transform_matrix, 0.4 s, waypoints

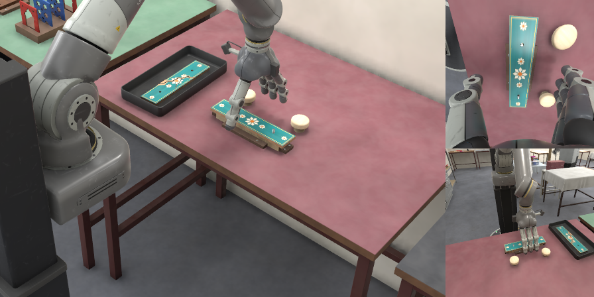R 643 16 879, 0 0 -100, 100 6 0, 152, tips 0 -89 177, 30 91 178, 0 87 178, -30 91 178. Base. Camera -556 -960 1988, 58 52 -63, 69 -73 3
matrix: -0.058 0.998 -0.003 0.643 0.998 0.058 -0.002 0.016 -0.001 -0.004 -1.000 0.879; gripper: 0.152; thumb: 0.000 -0.089 0.177; index: 0.030 0.091 0.178; middle: 0.000 0.087 0.178; ring: -0.030 0.091 0.178
base: 0.000 0.000 0.000

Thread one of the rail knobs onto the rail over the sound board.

matrix: -0.176 0.984 -0.003 0.650 0.984 0.176 -0.002 0.023 -0.001 -0.003 -1.000 0.879; gripper: 0.136; thumb: 0.000 -0.080 0.176; index: 0.030 0.078 0.178; middle: 0.000 0.078 0.178; ring: -0.030 0.077 0.178
